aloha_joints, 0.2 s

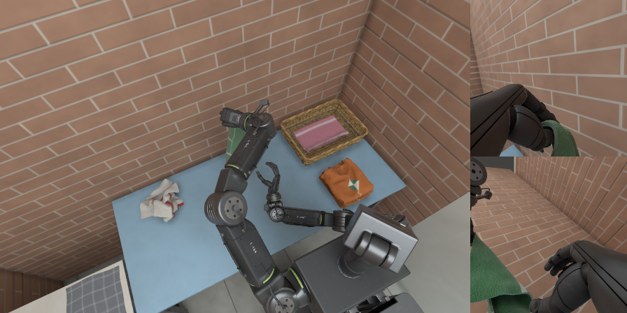R joints 24 5 -59 92 -97 -76 160, 535 11 299, 92 29 27, 12 -86 50, 44, tips 13 11 105, 17 67 106, 3 68 105, -11 68 102, -24 70 92. L joints 130 12 -115 76 60 -81 130, 680 88 561, 72 -7 -69, -43 -82 -37, 0, tips 10 -29 105, 18 -39 104, 6 -42 107, -10 -38 102, -24 -40 92. Torso joints 779. Base. Camera 41 291 1328, 50 -16 -85, -42 -91 -7
[2.277, 0.215, -2.007, 1.322, 1.054, -1.417, 2.271, 0.00, 0.010, -0.029, 0.105, 0.018, -0.039, 0.104, 0.006, -0.042, 0.107, -0.010, -0.038, 0.102, -0.024, -0.040, 0.092, 0.423, 0.079, -1.029, 1.604, -1.684, -1.331, 2.795, 0.55, 0.013, 0.011, 0.105, 0.017, 0.067, 0.106, 0.003, 0.068, 0.105, -0.011, 0.068, 0.102, -0.024, 0.070, 0.092, 0.779, 0.000, 0.000, 0.000]

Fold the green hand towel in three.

[2.278, 0.215, -2.007, 1.322, 1.055, -1.417, 2.270, 0.00, 0.016, -0.057, 0.092, 0.016, -0.026, 0.098, 0.004, -0.031, 0.101, -0.011, -0.039, 0.102, -0.023, -0.041, 0.092, 0.423, 0.080, -1.029, 1.605, -1.684, -1.330, 2.795, 0.55, 0.013, 0.011, 0.105, 0.018, 0.067, 0.106, 0.004, 0.068, 0.105, -0.011, 0.068, 0.102, -0.024, 0.070, 0.092, 0.779, 0.000, 0.000, 0.000]
